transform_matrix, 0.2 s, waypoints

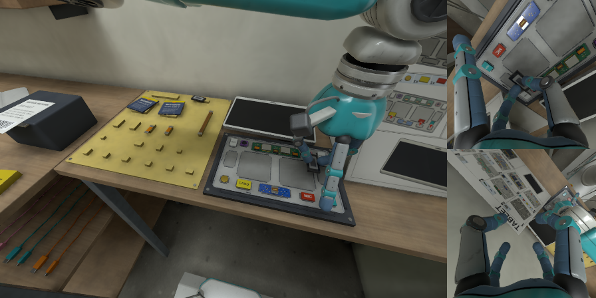R 442 -182 382, 10 -26 -96, 1 97 -26, 60, tips 0 -37 123, 36 0 123, 0 36 123, -36 0 123. L 375 -92 42, 1 0 -100, 1 100 0, 7, tips 0 10 122, 88 0 115, 0 -11 123, -87 0 116. Base. Head 13 46. Camera 156 18 258, 68 16 -72, 22 -97 0
right matrix: -0.995 0.014 0.102 0.442 -0.012 0.966 -0.257 -0.182 -0.103 -0.257 -0.961 0.382; gripper: 0.060; thumb: 0.000 -0.037 0.123; index: 0.036 0.000 0.123; middle: 0.000 0.036 0.123; ring: -0.036 0.000 0.123
left matrix: -1.000 0.013 0.008 0.375 0.013 1.000 -0.002 -0.092 -0.008 -0.002 -1.000 0.042; gripper: 0.007; thumb: 0.000 0.010 0.122; index: 0.088 0.000 0.115; middle: 0.000 -0.011 0.123; ring: -0.087 0.000 0.116
base: 0.000 0.000 0.000
head: 0.227 0.797

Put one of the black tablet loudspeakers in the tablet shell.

right matrix: -0.995 0.015 0.103 0.441 -0.013 0.966 -0.257 -0.182 -0.104 -0.256 -0.961 0.382; thumb: 0.000 -0.036 0.123; index: 0.037 0.000 0.123; middle: 0.000 0.037 0.123; ring: -0.037 0.000 0.123
left matrix: -1.000 0.008 0.010 0.371 0.008 1.000 -0.008 -0.116 -0.010 -0.008 -1.000 0.031; gripper: 0.000; thumb: 0.000 0.008 0.121; index: 0.090 0.000 0.114; middle: 0.000 -0.007 0.121; ring: -0.086 0.000 0.116
head: 0.224 0.795
